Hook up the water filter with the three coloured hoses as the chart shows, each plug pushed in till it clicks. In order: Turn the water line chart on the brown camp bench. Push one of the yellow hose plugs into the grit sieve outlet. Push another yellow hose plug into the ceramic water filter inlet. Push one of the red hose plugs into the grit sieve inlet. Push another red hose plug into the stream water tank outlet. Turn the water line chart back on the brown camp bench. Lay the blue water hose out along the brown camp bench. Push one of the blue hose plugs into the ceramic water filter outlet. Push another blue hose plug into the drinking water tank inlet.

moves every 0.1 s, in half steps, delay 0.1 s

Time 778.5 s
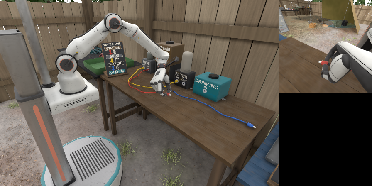C529 R544629477537588470441497420002t524550654i526582655m509564589r486561579l469559572e457517495

R487474596505466504500t504526486i505477486
R487474596506464502500
R489474596504464501500
R488474598504464501500
R488474598506466502500
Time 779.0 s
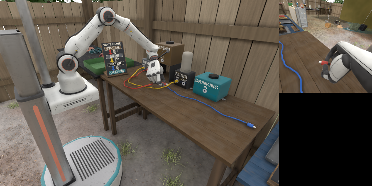C529 R541623504542590486470499404002t523550654i526582655m509564589r486561579l469559572e446509503

R487474594506464500500
R487474594506464500500
R488474592506464500500
R491474591507464498500
R490476588507464498500
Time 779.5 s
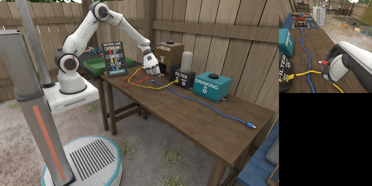C529 R538617531544590504504503400002t523550654i526582655m509564589r486561579l469559572e436504507

R490476588505464498500
R491476584505464498500
R493476585505462498500
R492476587505462498500
R493476585505464498500
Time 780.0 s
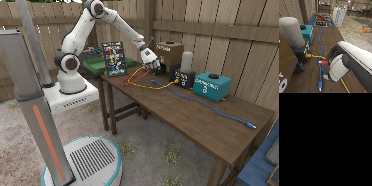C529 R535611557540589522537506407002t523550654i526582655m509564589r486561579l469559572e429501509

R499476581505468498500
R504480574505472498500
R510486551505482498500
R513492528503490499500
R510496512
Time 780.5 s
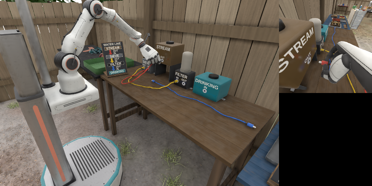C529 R536607574536587533556508418002t523550654i526582655m509564589r486561579l469559572e428501511

R506498507t505522488i504480489
R505496504t504518491i503484492m500501497r499501497l500501498
R502496501503498499500t504513493i502488494
R501498498t503511495i501490496m500501499r500501499
Rm500500501r500500501l501500501
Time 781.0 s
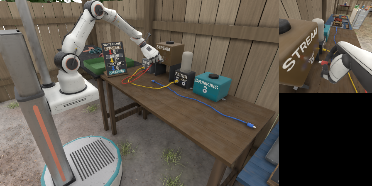C529 R537607576536587534557508419003t524549654i526583656m509565586r485562577l468560570e429502511

hold
Ri502490495m500499502l501499501
hold
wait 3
R500498496
hold
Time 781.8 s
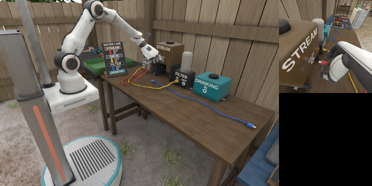C529 R538607576536587534557509418003t524549654i526583656m509564589r486562579l469560571e429502511

hold
hold
R505498504497500501500
R512498509
R515498512499498504500
R513496509
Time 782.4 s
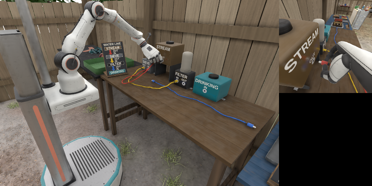C529 R539607577535588533557508419003t524549654i526583656m509564589r486562579l469560571e431504513

R513496509
R513498509
R513498509500498500500
R512496507500500500500
R510494506500502500500
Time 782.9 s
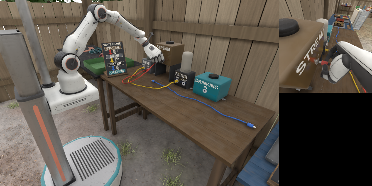C529 R543606580533588533558508419003t524549654i526583656m509564589r486562579l469560571e433507515

R507496505500504500500
R505494504
R503494503500502500500t502514493i502487493r500500501l501500501
Rt503517492i503484492
Rt504519491i504482490
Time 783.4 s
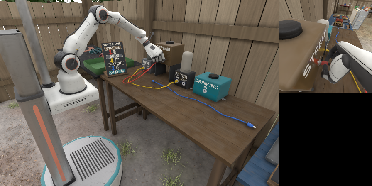C529 R544606581534588532556508418002t523550654i526583656m509564589r486562579l469560572e434509516

R502496501t504522489i504480488
Rt505524487i504477486
Rt505525486
hold
hold
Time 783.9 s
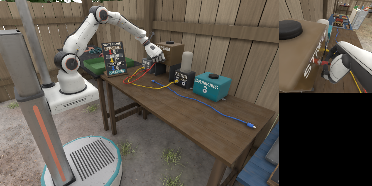C529 R545606582534588532556508417002t522550654i526582655m509564589r486562580l469560572e434509516

hold
R500498504500508500500
R499500508500514500500
R503498510500512500500
R509496510500508500500
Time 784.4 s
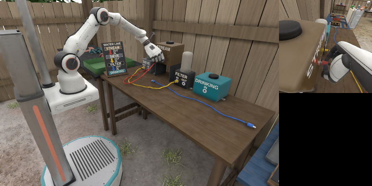C529 R545606582536588529550508414002t522550654i526582655m509564589r486562580l469560572e435511519

R509498510
R509496510500502500500
R511494511500502500500
R513496511
R513496511
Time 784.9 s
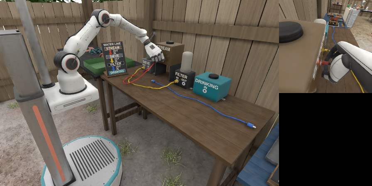C529 R546606583537589528546508412001t521551653i526583655m509564589r486562580l469560572e437514520

hold
R509498505501492498500
R506500502501488498500
R504500501
hold
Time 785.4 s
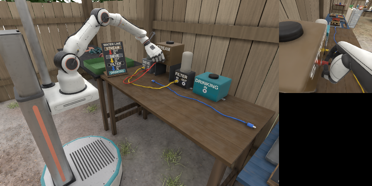C529 R546606583537588530550508414002t521550653i526582655m509564589r486562580l469560572e436512519

hold
R501500503t505519491i504482491
R500500500t501507497i501493497
R500498500t499499500i499500500
R499496502t499499500i497501500
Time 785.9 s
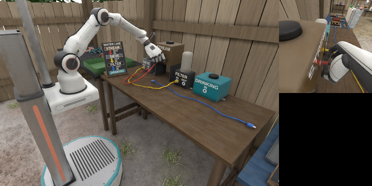C529 R546606583537588530550508414003t521549654i526583655m509564589r486562580l469560572e436511519

R496498499t501498500i499501500
R495498496t501498499i499501499
R490500492501494496500t500496499i499503499
R483504487505488493500t500497500i500503500
R480504484505484491500
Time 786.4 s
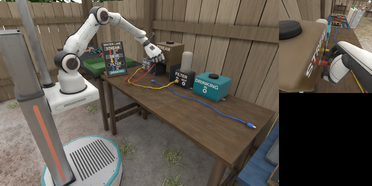C529 R544607582537587533555508417010t521545653i525587655m509564589r486562580l469560572e433508516

R480504484505486493500
R487502491503492497500t501500500m500498506r500497504l501498504
Rt502499501i499501501m500497510r500498504l500498504
Rt502499501i499502501m500498511r500497509l501497508
Rt502504501i500499501m500500511r500498511l501498509
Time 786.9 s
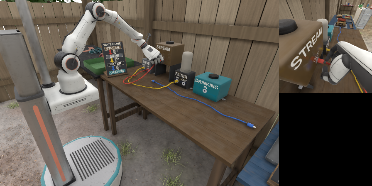C529 R541608580537585538561508421010t523543654i525589656m509561599r486559585l469557577e431504513

Rt501506500i500496500
Rt501505500i501495500
R501498498t500503500i500495500
Rt500502500i500495500
Rt500502500i500495500
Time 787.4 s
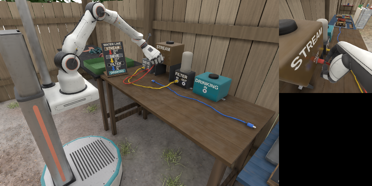C529 R541608580537585538560508421001t524550655i525583657m509561605r486557594l470556584e431504513

Rt500503500i500501500
Rt500504500i500501500
Rt500504500
Rt500504500
Rt501504498i501495498m499500499r500500499
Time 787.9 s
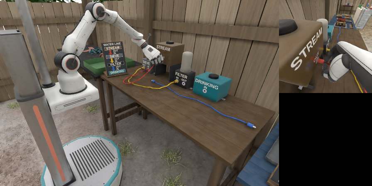C529 R541608580537585538561508421000t524554655i526583657m509562606r486557594l470556584e431504513

Rt502514492i503484492m500500496r500500496l501500497
Rt504523486i505476486m500499495
Rt504526484i505474484m500500495r500500496l501501496
Rm500500495r500500496l501501496
Rm500500496r500500496
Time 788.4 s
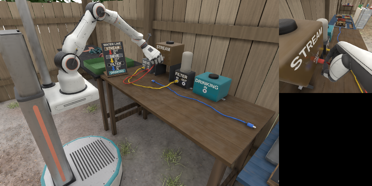C529 R541608580537585537560509421000t524556654i526581656m509562599r486557588l470557579e431504513

Rm500500496r500501496l500501497
Rm500500496r500501496l500501497
R500494500m500500496r500501496l500501497
R500492500m500500496r499501496l500501497
R499490502
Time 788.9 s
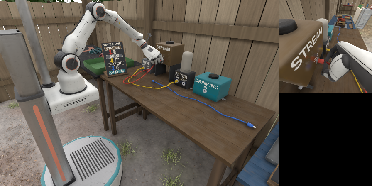C529 R541608580537585537560509421000t524556654i526581656m509562592r486558582l470558574e431504513

R504488506m500501497r499502498l500501498
R506488511
R511488515m500502499r500502499
R515488517
R518486520
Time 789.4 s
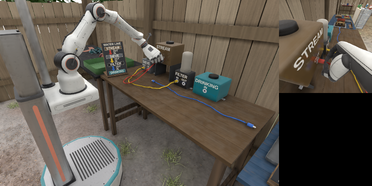C529 R542607581537585537560509420000t522556653i526581656m509564589r486560580l469559572e431505514

R521484523
R522484526
R523484528
hold
hold
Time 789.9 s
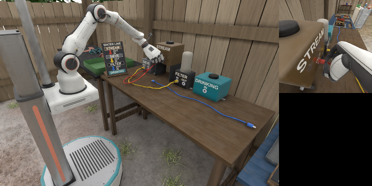C529 R543607582538585537558509419000t521557653i526582656m509564589r486561580l469559572e432507515

R509486514
R502490505
R498494499
R495494496
R494494498
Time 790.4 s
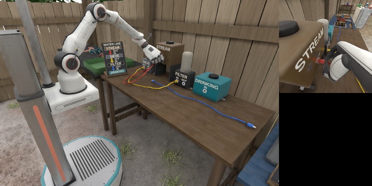C529 R543607581538585538560509420000t522557653i526581656m509564589r486561580l469559572e432505514

hold
R496494499
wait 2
R496494499t506521488i504478487m500500501l500500501
R498494499t504507495i502491494m500498507r500500504l502497503
R498492499t503490500i499506499m500497511r500497512l501498506
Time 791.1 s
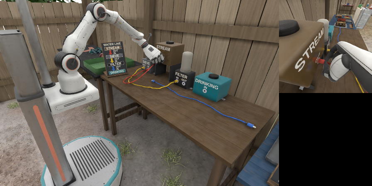C529 R543607581537585537560509421000t522556653i526581656m509564590r486561580l469559573e432505514

Rt502483503i498512500m500500509r500498508l501498507
R496490499t501483504i498512501m500500509l500499505
R494490493t500492501m500500503r500500503
R493478491t500499499i500501500m500500504l500500502
R489464485i500499500r500500503l501500502
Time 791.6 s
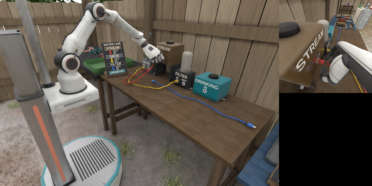C529 R542605581537585538561508421018t525539655i524594657m509562604r486558591l469556581e430503512

R483450478r500499502l501500503
R473442475500498500500
R458442482494490500500
R445452492487480501500
R441468503482474502500
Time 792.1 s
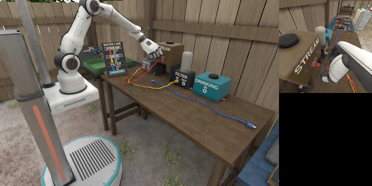C529 R534591576536586537565506424017t524540655i524593657m509562606r486557594l470556584e421494504

R441484509480470503500
R443494514480470503500
R443496514480470501500
R444498513480470501500
R442498512480470501500
